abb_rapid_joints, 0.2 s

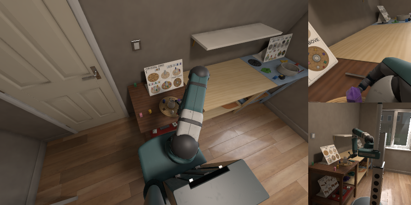R joints 37 67 122 -68 62, 485 -275 821, 75 10 -66, 14 -99 0, 10, tips 16 30 124, 15 65 126, 7 44 66. Torso joints 721. Base. Head -19 56. Camera 7 150 1661, 53 -18 -83, -32 -95 0
MoveAbsJ [37.1,67.0,122.3,-67.7,62.2], vmax, fine, tool0;
g_MoveTo 10.0;
Set_thumb [15.6,29.6,124.4];
Set_index [15.4,65.2,126.0];
Set_middle [6.7,44.0,66.5];
Set_torso [721.3];
Set_base [0.0,0.0,0.0];
Set_head [-18.8,56.0];

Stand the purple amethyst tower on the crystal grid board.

MoveAbsJ [37.1,67.7,121.7,-67.9,62.3], vmax, fine, tool0;
g_MoveTo 0.0;
Set_thumb [16.5,36.6,122.6];
Set_index [16.0,57.4,123.9];
Set_middle [6.6,43.9,67.2];
